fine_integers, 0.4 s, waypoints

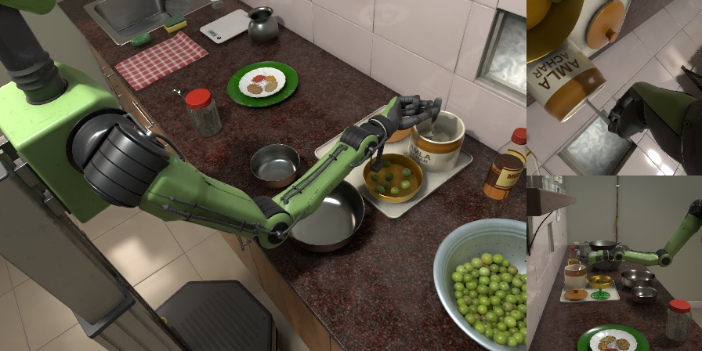R 740 -317 187, 74 -66 10, 67 71 -21, 0, tips 13 39 124, 22 51 125, 6 50 126, -10 38 59. Base. Camera -9 -661 894, 36 55 -76, 73 -67 -15
73966,-31658,18724,3846,14697,-7643,0,1333,3919,12379,2163,5082,12454,644,4962,12602,-1006,3755,5866,0,0,0

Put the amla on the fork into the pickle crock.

72260,-30592,20310,3780,14700,-7482,0,1779,6584,11177,1999,3852,11858,398,3515,11766,-1008,3747,5864,-19,0,4
